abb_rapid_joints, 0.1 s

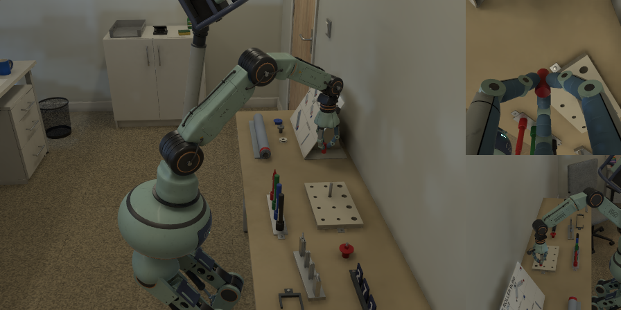R joints -44 33 78 -8 62 99, 407 400 932, 1 0 -100, 62 -78 0, 12, tips 0 -13 146, 11 6 146, -13 9 146. Torso joints 207. Base. Camera 484 -1245 1793, -23 84 -49, 97 26 -1
MoveAbsJ [-44.1,32.8,77.6,-8.4,61.8,99.3], vmax, fine, tool0;
g_MoveTo 11.9;
Set_thumb [0.0,-13.3,146.2];
Set_index [11.0,6.0,146.0];
Set_middle [-13.4,8.7,146.2];
Set_torso [207.0];
Set_base [0.0,0.0,0.0];

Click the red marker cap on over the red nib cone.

MoveAbsJ [-43.3,24.9,89.7,-8.6,57.9,99.2], vmax, fine, tool0;
g_MoveTo 8.1;
Set_thumb [0.0,6.3,134.4];
Set_index [-13.9,-6.9,128.2];
Set_middle [11.1,-7.8,127.7];
Set_base [-0.1,0.0,0.0];
